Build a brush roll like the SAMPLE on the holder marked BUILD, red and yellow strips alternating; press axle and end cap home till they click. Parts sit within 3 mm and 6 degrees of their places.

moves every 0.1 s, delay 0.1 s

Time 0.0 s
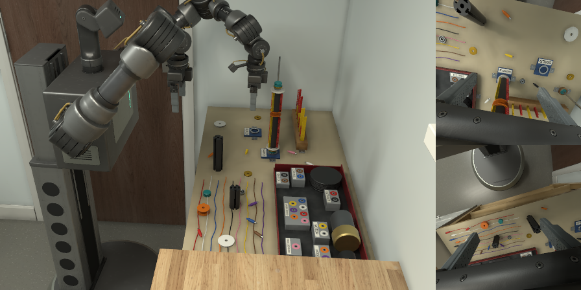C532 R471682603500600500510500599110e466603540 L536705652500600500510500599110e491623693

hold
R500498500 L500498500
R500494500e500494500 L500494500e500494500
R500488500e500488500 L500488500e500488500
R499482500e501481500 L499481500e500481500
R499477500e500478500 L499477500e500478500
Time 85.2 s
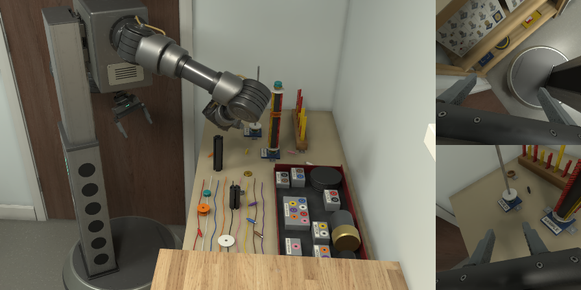C532 R519731654533564570590502456050e525656555 L420755682542589481421525444110e336705730

R474476454504481498500e459475435
R475477456503481498500e459471443
R476479457503481499500
R481489464503485499500
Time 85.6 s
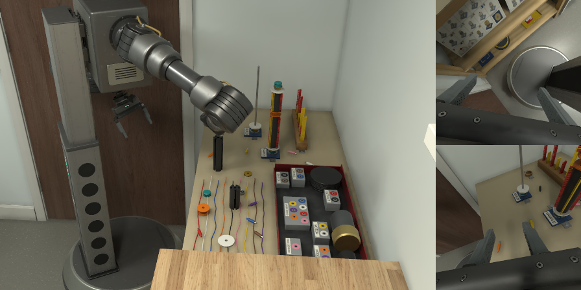C532 R508720634513559579599500483050e505644523 L420755682542589481421525444110e337705730

R488505478502491500500
R494513490
R499510497
hold
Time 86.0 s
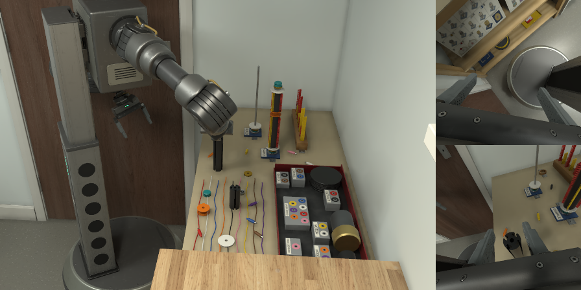C532 R504721626505557582600500494050e500643519 L420755682542589481421525444110e337705730

hold
hold
R500515500
R500528500
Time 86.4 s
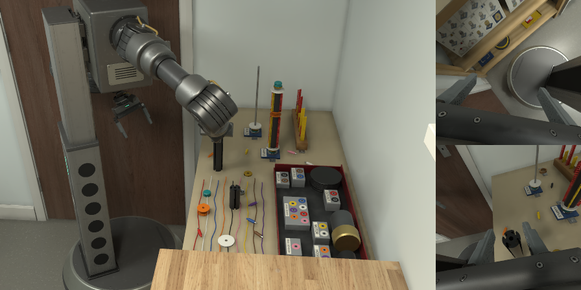C532 R504722625505557582600500494050e500643519 L420755682542589481421525444110e337705730

R500527500
R501514500
R500504500
hold
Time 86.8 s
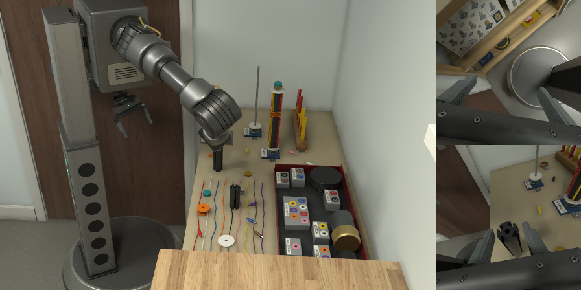C532 R504731626505557582600500494050e503648522 L420755682542589481421525444110e337705730

hold
R500500500500500500477
hold
hold
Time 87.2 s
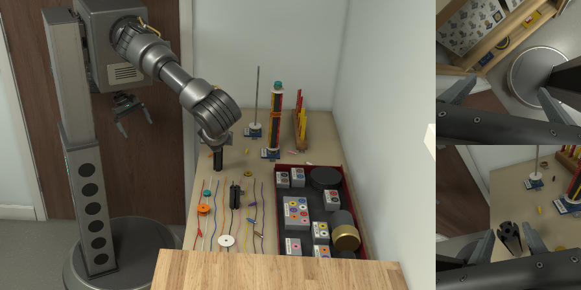C532 R504731626505557582600500494046e503648522 L420755682542589481421525444110e337705730

hold
hold
R500500500
R500497500
R500483500
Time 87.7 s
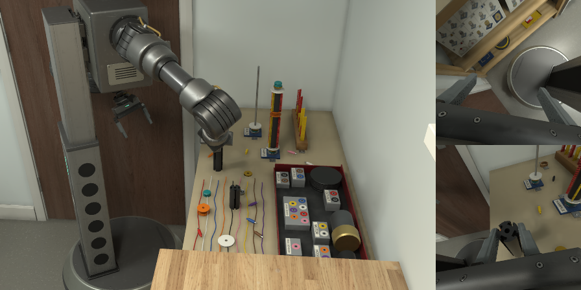C532 R504731626505557582600500494035e503648522 L420755682542589481421525444110e337705730

R500469500
R500473500
R500487500
R500498500500499500500
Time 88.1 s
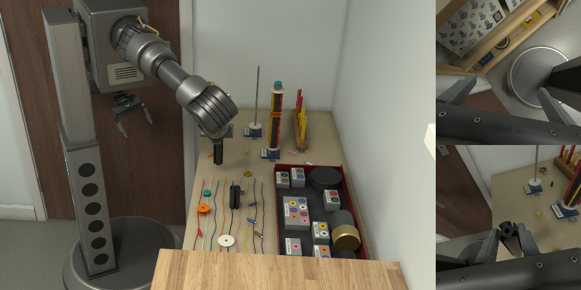C532 R504722625505557582600500494035e500643519 L420755682542589481421525444110e337705730

hold
hold
hold
R507484513500501500500
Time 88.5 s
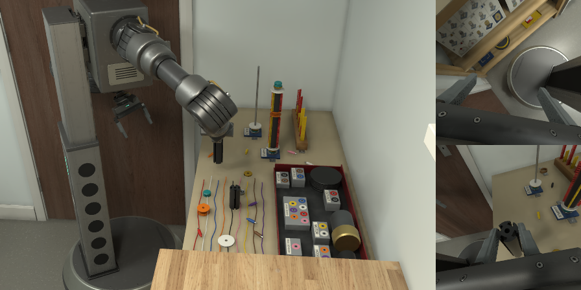C532 R504722625504558582600500495035e500643519 L420755682542589481421525444110e337705730

R514468526500502500500
R518459534500503500500e519489513
R518459535
R518460534500502500500
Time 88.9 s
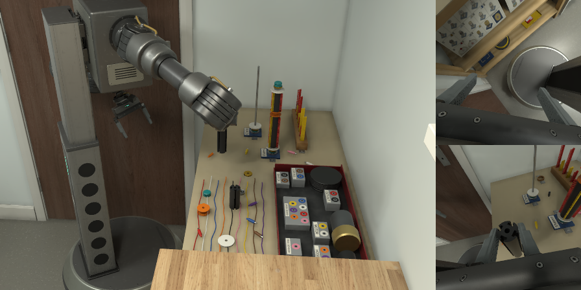C532 R509710635506558581600500492035e507639524 L420755682542589481421525444110e336705730

R518460533500502500500
R518460532501503500500
R518459533501503499500
R518460533500503499500e526475530
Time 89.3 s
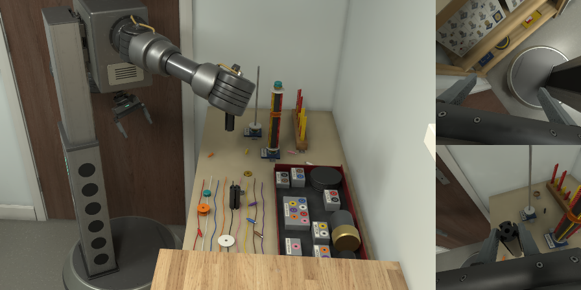C532 R516694648509557581599500489035e516634533 L420755682542589481421525444110e336705730

R518460533
R518460533500502500500
R518460533500503500500
R518459533500503500500
